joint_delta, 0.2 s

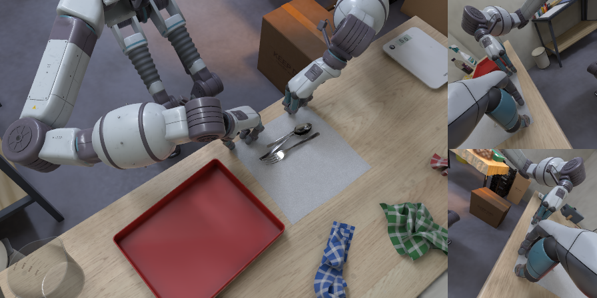R joints 101 51 -57 115 100 -76 -32, 635 -108 871, 0 0 -100, 0 100 0, 25, tips 21 33 153, 30 78 154, 6 80 154. L joints 102 50 -58 114 99 -75 -31, 640 102 871, 0 0 -100, -1 100 0, 14, tips 21 -34 153, 23 -82 155, 9 -54 93. Torso joints 278. Base. Camera 1069 -467 1790, -41 29 -87, 58 82 0

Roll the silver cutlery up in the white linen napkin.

R499496498498497502501492t500505500i500496500m500495500 L499496498499498501502494t500496500i500503500m500500500 B500500500
